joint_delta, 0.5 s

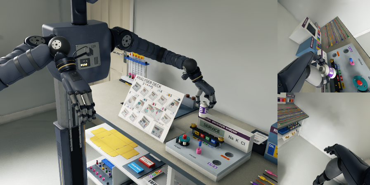R joints 68 61 -46 126 64 -96 53, 487 -256 458, 0 0 -100, 100 0 0, 96, tips 15 -12 123, 21 106 124, 4 106 125, -13 107 122, -28 104 102. L joints -4 66 1 113 42 -68 41, 480 455 265, -1 2 -100, -96 -30 0, 33, tips 15 -21 124, 23 -69 125, 6 -70 125, -10 -43 56, -22 -42 51. Torso joints 917. Base. Camera 1260 -699 894, -69 62 -39, 66 75 3

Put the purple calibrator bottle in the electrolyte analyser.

R499501500501500501500500t500500500 L763305273279393541395485t501480495i500509498m500511497r500500500l501501501 T501
